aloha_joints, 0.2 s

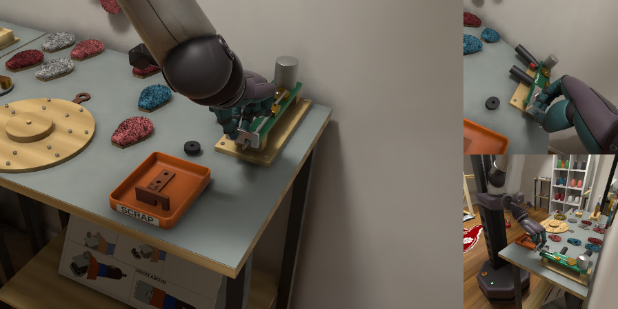R joints -3 45 -31 114 -58 -46 45, 557 -96 77, 19 5 -98, 96 20 20, 2, tips 15 37 123, 23 55 125, 6 55 125, -10 43 56, -22 42 50. Torso joints 713. Base. Camera 24 -483 519, 64 48 -60, 62 -79 4
[-0.056, 0.794, -0.536, 1.988, -1.015, -0.796, 0.789, 0.03, 0.015, 0.037, 0.123, 0.023, 0.055, 0.125, 0.006, 0.055, 0.125, -0.010, 0.043, 0.056, -0.022, 0.042, 0.050, 0.713, 0.000, 0.000, 0.000]

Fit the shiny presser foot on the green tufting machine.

[-0.058, 0.787, -0.537, 1.989, -1.021, -0.793, 0.794, 0.08, 0.015, 0.034, 0.123, 0.023, 0.059, 0.125, 0.006, 0.059, 0.125, -0.010, 0.043, 0.056, -0.022, 0.042, 0.050, 0.713, 0.000, 0.000, 0.000]
